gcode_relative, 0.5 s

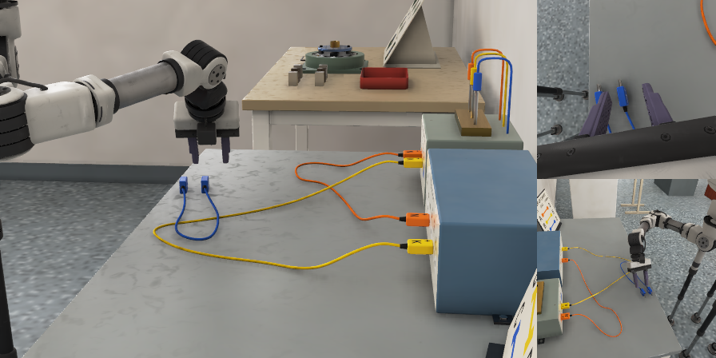R 612 99 70, -10 55 -83, 98 18 0, 44. Camera 974 -1332 452, -17 95 -28, 99 17 -2

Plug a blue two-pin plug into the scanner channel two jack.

G91 G1 X2.7 Y3.5 Z-28.9 A-0.1 B0.6 C0.0 S34.8
